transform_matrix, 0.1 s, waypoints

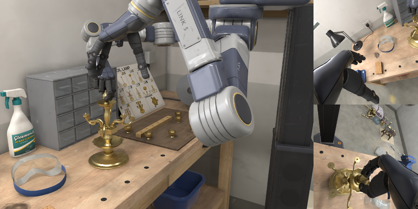R 528 31 261, 13 -11 -99, -74 65 -17, 22, tips 15 28 124, 24 65 126, 7 65 125, -10 40 63, -21 40 57. L 322 374 413, 0 0 -100, -100 0 0, 96, tips 15 12 123, 21 -106 124, 4 -106 125, -13 -107 122, -28 -104 102. Base. Camera 47 1016 536, 27 -92 -28, -96 -28 0
right matrix: -0.660 -0.740 0.129 0.528 -0.752 0.650 -0.113 0.031 0.000 -0.171 -0.985 0.261; gripper: 0.022; thumb: 0.015 0.028 0.124; index: 0.024 0.065 0.126; middle: 0.007 0.065 0.125; ring: -0.010 0.040 0.063; little: -0.021 0.040 0.057
left matrix: 0.000 -1.000 -0.003 0.322 -1.000 0.000 -0.003 0.374 0.003 0.003 -1.000 0.413; gripper: 0.096; thumb: 0.015 0.012 0.123; index: 0.021 -0.106 0.124; middle: 0.004 -0.106 0.125; ring: -0.013 -0.107 0.122; little: -0.028 -0.104 0.102
base: 0.000 0.000 0.000

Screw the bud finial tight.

right matrix: -0.791 -0.603 0.103 0.529 -0.611 0.780 -0.137 0.031 0.002 -0.171 -0.985 0.260; gripper: 0.007; thumb: 0.016 0.040 0.121; index: 0.023 0.055 0.124; middle: 0.006 0.058 0.123; ring: -0.010 0.040 0.060; little: -0.020 0.040 0.055
left matrix: 0.000 -1.000 -0.002 0.322 -1.000 0.000 -0.002 0.374 0.002 0.002 -1.000 0.413
